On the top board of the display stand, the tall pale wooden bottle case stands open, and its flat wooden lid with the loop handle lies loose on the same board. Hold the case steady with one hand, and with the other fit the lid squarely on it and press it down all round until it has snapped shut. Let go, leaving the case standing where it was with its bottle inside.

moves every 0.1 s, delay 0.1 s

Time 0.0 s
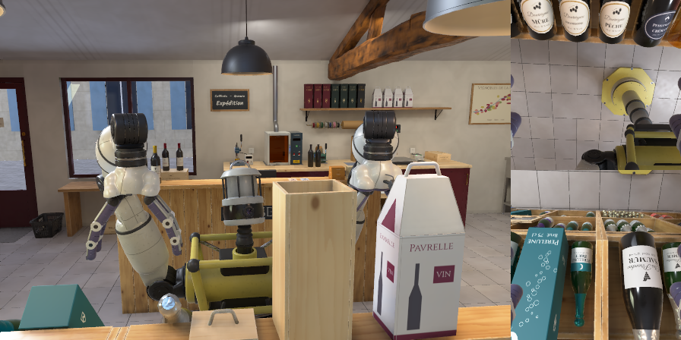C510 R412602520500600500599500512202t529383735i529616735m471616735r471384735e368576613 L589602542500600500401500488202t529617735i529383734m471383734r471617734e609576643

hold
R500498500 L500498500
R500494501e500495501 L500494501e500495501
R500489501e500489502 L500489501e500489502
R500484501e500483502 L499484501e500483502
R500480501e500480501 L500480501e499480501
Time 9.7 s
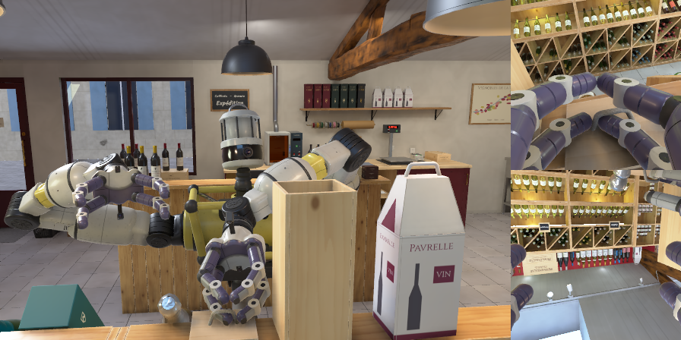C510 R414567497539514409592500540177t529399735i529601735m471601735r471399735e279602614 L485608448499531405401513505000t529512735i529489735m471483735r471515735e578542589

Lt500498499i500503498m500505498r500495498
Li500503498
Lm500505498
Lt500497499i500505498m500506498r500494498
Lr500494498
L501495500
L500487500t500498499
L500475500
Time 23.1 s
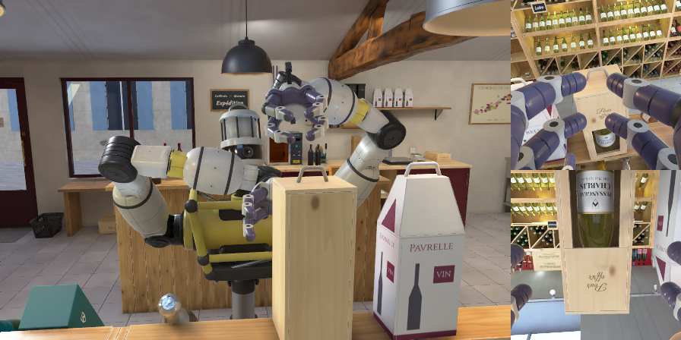C510 R520574486515511402599500516180t529397735i529603735m471602735r471397734e391546563 L525515496503530405401512500024t529525735i529475735m471475734r471525734e621528628

done
